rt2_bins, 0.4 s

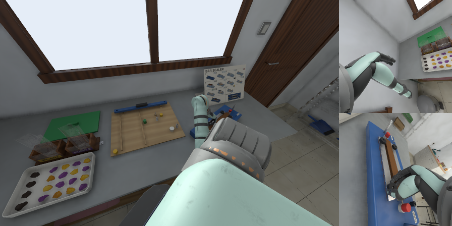R 143 -614 874, 0 1 -100, -84 -55 0, 17, tips 13 24 104, 20 51 105, 4 54 105. L 387 326 1344, 0 0 -100, -100 0 0, 81, tips 13 10 103, 18 -89 104, 3 -90 105. Base. Head -52 44. Camera 70 -67 1449, 40 -57 -72, -79 -62 4

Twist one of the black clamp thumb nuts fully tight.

0 128 128 128 128 128 99 249 128 128 128 128 128 128 128 128 128 128 128 128 128 128 128 0 128 128 128 128 128 128 128 128 128 128 128 128 128 128
